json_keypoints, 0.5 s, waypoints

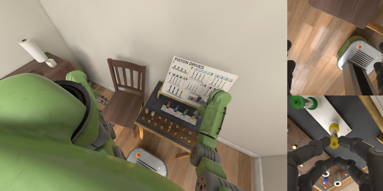R 538 -179 120, 1 0 -100, 77 -64 0, 9, tips 19 -13 146, 18 12 146, -18 5 146, -18 -5 146. L 259 504 185, 0 0 -100, 51 -86 0, 126, tips 18 74 147, 18 -74 147, -18 -74 147, -18 74 147. Base. Camera 95 34 835, 49 26 -84, 47 -88 0
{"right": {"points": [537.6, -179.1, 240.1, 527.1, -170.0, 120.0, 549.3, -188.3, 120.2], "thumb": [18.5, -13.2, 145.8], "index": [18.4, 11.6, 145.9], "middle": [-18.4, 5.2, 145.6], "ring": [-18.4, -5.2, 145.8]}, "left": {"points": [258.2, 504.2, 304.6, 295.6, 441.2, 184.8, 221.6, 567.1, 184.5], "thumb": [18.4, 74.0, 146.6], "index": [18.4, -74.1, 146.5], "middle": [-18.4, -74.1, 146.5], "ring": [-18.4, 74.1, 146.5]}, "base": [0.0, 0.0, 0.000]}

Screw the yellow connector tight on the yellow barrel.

{"right": {"points": [537.1, -178.7, 241.3, 520.6, -164.6, 121.2, 554.5, -193.0, 121.4], "thumb": [18.5, -20.4, 146.1], "index": [18.4, 20.3, 146.5], "middle": [-18.4, 17.7, 146.2], "ring": [-18.4, -17.8, 146.2]}, "left": {"points": [258.7, 503.6, 304.7, 295.2, 440.7, 184.5, 222.3, 567.3, 184.9]}, "base": [-0.3, 0.0, 0.000]}
